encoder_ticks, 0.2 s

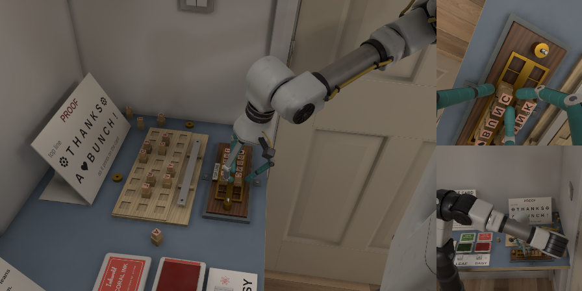R joints 16 74 -59 132 38 -68 44, 376 -329 51, 18 -1 -98, 93 32 17, 30, tips 0 -31 199, 14 9 199, -14 9 199. Torso joints 488. Base. Camera 117 277 691, 35 -68 -64, -87 -49 5
2231,2891,1379,3553,2481,1273,2552,30,0,-31,199,14,9,199,-14,9,199,488,0,0,2048

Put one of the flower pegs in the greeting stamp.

2231,2891,1379,3553,2481,1273,2552,23,0,-27,200,11,7,199,-12,7,199,488,0,0,2048
